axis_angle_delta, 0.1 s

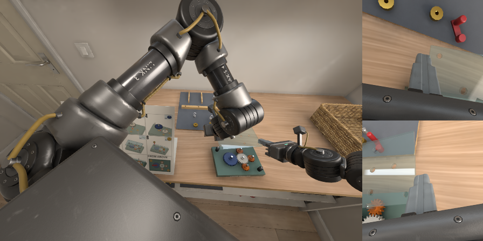R 561 -105 911, 52 57 -64, 69 -72 -8, 0. L 488 100 913, 45 20 -87, 57 -81 11, 0. Base. Head 33 49. Camera 116 43 1391, 55 36 -75, 55 -83 0

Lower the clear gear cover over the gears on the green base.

right position: -0.3 0.6 0.1; rotation: 0.51 0.14 0.85 1.1
left position: 0.1 -0.5 0.1; rotation: -0.75 -0.32 -0.58 1.1; gripper: 0.0
base: 0.0 0.0 -0.9
